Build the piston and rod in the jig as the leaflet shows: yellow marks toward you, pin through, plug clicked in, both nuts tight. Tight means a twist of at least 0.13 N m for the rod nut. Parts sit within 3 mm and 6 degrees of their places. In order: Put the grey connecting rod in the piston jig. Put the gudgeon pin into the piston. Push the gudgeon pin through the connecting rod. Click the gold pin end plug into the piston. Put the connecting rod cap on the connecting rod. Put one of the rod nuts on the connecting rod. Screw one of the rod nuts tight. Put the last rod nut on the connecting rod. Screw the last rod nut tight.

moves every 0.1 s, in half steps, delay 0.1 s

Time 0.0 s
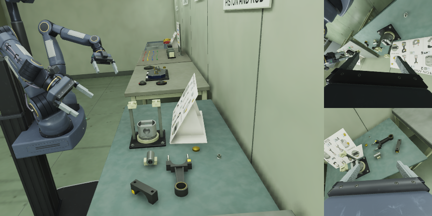C522 R417585468575566499474529408110e322518520 L415579581536567435571525566110e320515632

hold
B502497499
B506490496
B512480491
B518470487
R504502496 B524460483
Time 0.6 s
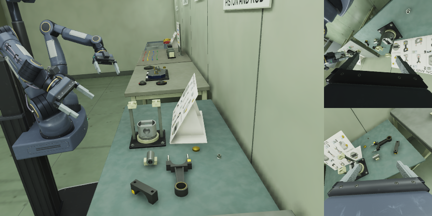C522 R419585462576565497472529408110e324518517 L419579575535567434572525564110e325515628

B527453480
B530448477
B531445476
B533442475
B533443475
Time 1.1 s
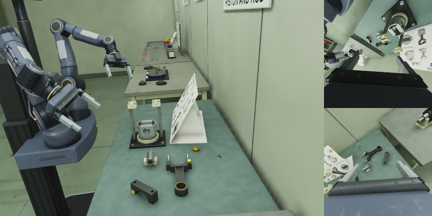C522 R433585432575566491465529411110e341518496 L442579544530567432577525558110e350515607

B531447477
L497498503 B529450479
B527455481
B522463484
B516473488
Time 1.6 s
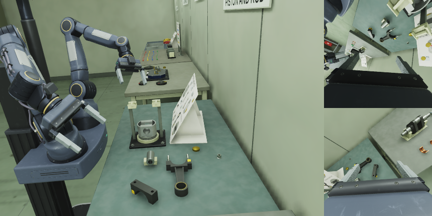C522 R444585400574566486458529414110e358518471 L462579512524567430582525552110e376515581

B510483492
B505492496
hold
hold
hold
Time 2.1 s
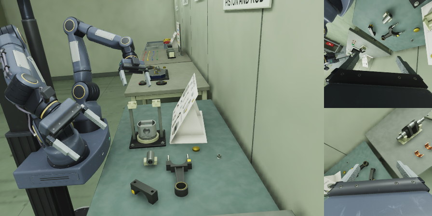C522 R446585393574566484456529415110e363518463 L466579504523567429583525550110e384515573

hold
E502501
E519508
E547520
E573532
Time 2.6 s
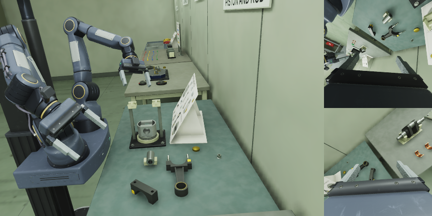C522 R446585393574566484456529415110e363518463 L466579504523567429583525550110e384515573

E585538
E573533
hold
hold
hold
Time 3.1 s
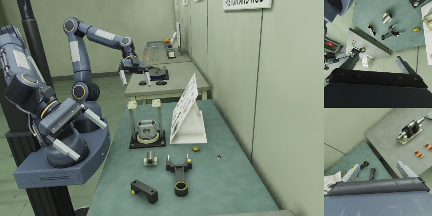C522 R446585393574566484456529415110e363518463 L466579504523567429583525550110e384515573

hold
hold
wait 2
L512514481506504499460
L526530463514508498460
L540544446523510497460
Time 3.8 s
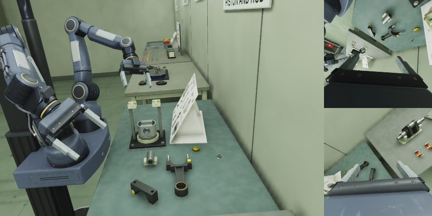C522 R446585393574566484456529415110e363518463 L468581502522569431584523549110e386514572

L545550439525512495460
L548554433525514495500
L550556431527514497500
L550556429527514497500
L550554431527514497500
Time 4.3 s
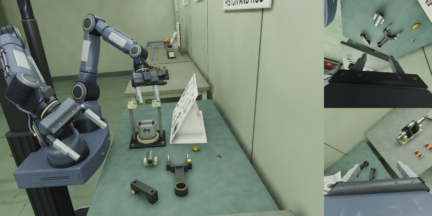C522 R446585393574566484456529415110e363518463 L481595484516583447590509542066e412514562

L550554433527516497500
L550556433524516499500
L548558437524516499500
L548560437526518499500
L546562437526518501500
